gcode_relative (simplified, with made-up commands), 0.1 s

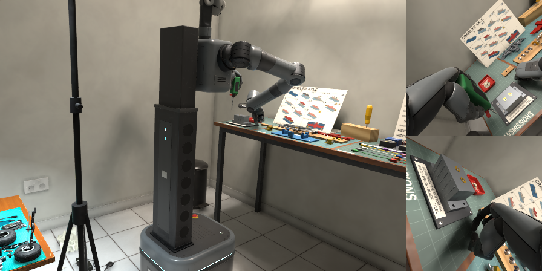R 529 -8 812, 16 -14 -98, 88 47 7, 0, tips 17 35 107, 25 53 109, 6 44 66, -13 42 59. L 498 185 1040, 1 1 -100, -98 17 0, 36, tips 17 -18 123, 26 -70 124, 6 -70 125, -16 -87 121. Base. Camera -980 -1182 1135, 65 73 -21, 75 -66 5

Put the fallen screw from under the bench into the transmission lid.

T1 G91 G1 X0.0 Y0.3 Z3.6 A0.0 B0.0 C0.0 S0.2
T1 M100 (middle) 0.0 0.0 1.4
T2 G91 G1 X0.0 Y0.0 Z0.0 A0.0 B0.0 C0.0 S20.2
